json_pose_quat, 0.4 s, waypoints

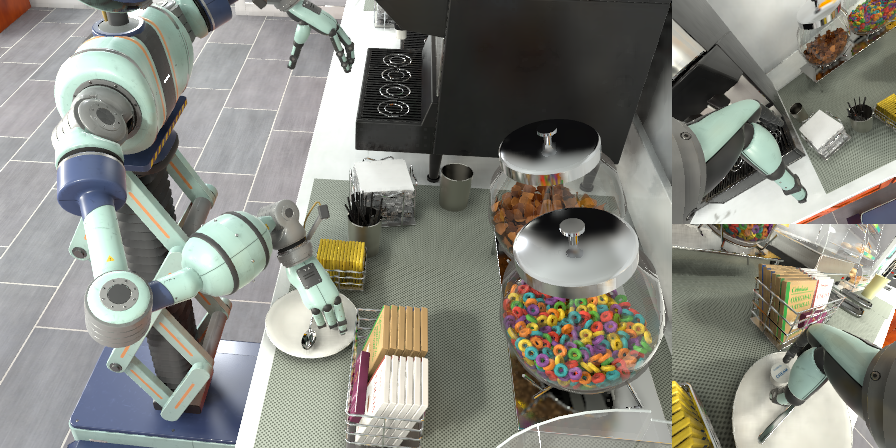R 497 -337 28, 21 12 -97, 50 -87 0, 30, tips 15 16 124, 15 78 125, 6 44 74, -10 40 66. L 420 98 321, 1 0 -100, -100 0 -1, 96, tips 15 12 123, 21 -106 124, 4 -106 125, -13 -107 122. Camera 591 -1174 947, -8 77 -64, 99 11 0
{"right": {"position": [0.497, -0.337, 0.028], "rotation": [0.033, -0.958, -0.258, -0.121], "gripper": 0.030, "thumb": [0.015, 0.016, 0.124], "index": [0.015, 0.078, 0.125], "middle": [0.006, 0.044, 0.074], "ring": [-0.010, 0.040, 0.066]}, "left": {"position": [0.420, 0.098, 0.321], "rotation": [0.002, -0.707, 0.707, -0.003], "gripper": 0.096, "thumb": [0.015, 0.012, 0.123], "index": [0.021, -0.106, 0.124], "middle": [0.004, -0.106, 0.125], "ring": [-0.013, -0.107, 0.122]}}

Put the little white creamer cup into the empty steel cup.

{"right": {"position": [0.498, -0.336, 0.024], "index": [0.015, 0.077, 0.125]}}
